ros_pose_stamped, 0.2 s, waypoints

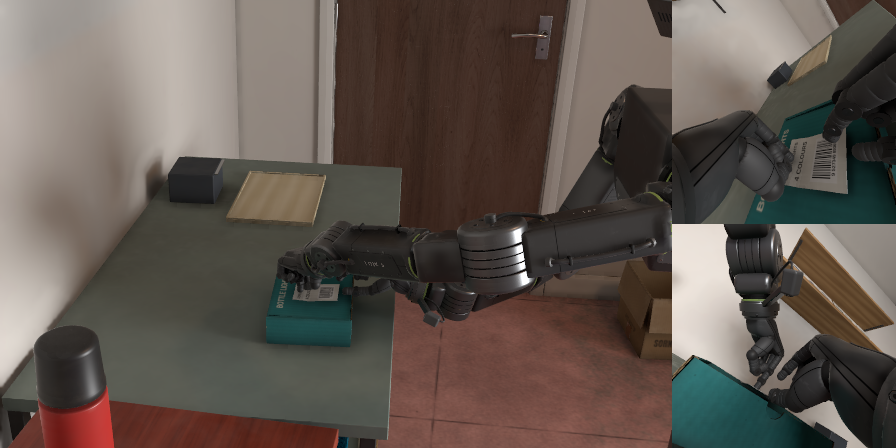R 590 -15 76, 91 4 -41, 41 -7 91, 6, tips 13 26 105, 13 53 106, 6 37 62, -8 34 55, -18 33 50. L 669 -8 63, 15 -21 -97, -59 76 -26, 0, tips 18 -37 68, 14 -43 106, 5 -37 63, -9 -34 56, -19 -32 50. Base. Camera 498 1276 787, 8 -91 -42, -100 -10 2
right_pose: {position: {x: 0.5901, y: -0.0145, z: 0.0765}, orientation: {x: 0.608, y: 0.579, z: 0.409, w: 0.357}}
right_gripper: {position: 0.0058}
right_thumb: {thumb_x: 0.0126, thumb_y: 0.0262, thumb_z: 0.1046}
right_index: {index_x: 0.0129, index_y: 0.0526, index_z: 0.1057}
right_middle: {middle_x: 0.0056, middle_y: 0.0366, middle_z: 0.0624}
right_ring: {ring_x: -0.0085, ring_y: 0.0339, ring_z: 0.0552}
right_little: {little_x: -0.0183, little_y: 0.0333, little_z: 0.0497}
left_pose: {position: {x: 0.6693, y: -0.0080, z: 0.0630}, orientation: {x: -0.321, y: 0.938, z: -0.125, w: 0.040}}
left_gripper: {position: 0.0000}
left_thumb: {thumb_x: 0.0179, thumb_y: -0.0366, thumb_z: 0.0676}
left_index: {index_x: 0.0139, index_y: -0.0434, index_z: 0.1055}
left_middle: {middle_x: 0.0050, middle_y: -0.0367, middle_z: 0.0627}
left_ring: {ring_x: -0.0086, ring_y: -0.0339, ring_z: 0.0557}
left_little: {little_x: -0.0186, little_y: -0.0324, little_z: 0.0503}
base: {forward: 0.0000, left: 0.0000, turn_left: 0.000}

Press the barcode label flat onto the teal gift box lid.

right_pose: {position: {x: 0.5675, y: -0.0253, z: 0.0875}, orientation: {x: 0.608, y: 0.579, z: 0.410, w: 0.357}}
right_gripper: {position: 0.0059}
right_thumb: {thumb_x: 0.0127, thumb_y: 0.0260, thumb_z: 0.1046}
right_middle: {middle_x: 0.0055, middle_y: 0.0367, middle_z: 0.0625}
right_little: {little_x: -0.0182, little_y: 0.0333, little_z: 0.0498}
left_pose: {position: {x: 0.6570, y: -0.0096, z: 0.0578}, orientation: {x: -0.320, y: 0.938, z: -0.124, w: 0.039}}
left_thumb: {thumb_x: 0.0181, thumb_y: -0.0373, thumb_z: 0.0676}
left_index: {index_x: 0.0129, index_y: -0.0454, index_z: 0.1055}
left_middle: {middle_x: 0.0051, middle_y: -0.0367, middle_z: 0.0626}
left_ring: {ring_x: -0.0086, ring_y: -0.0340, ring_z: 0.0560}
left_little: {little_x: -0.0185, little_y: -0.0324, little_z: 0.0502}
base: {forward: -0.0002, left: 0.0001, turn_left: 0.000}
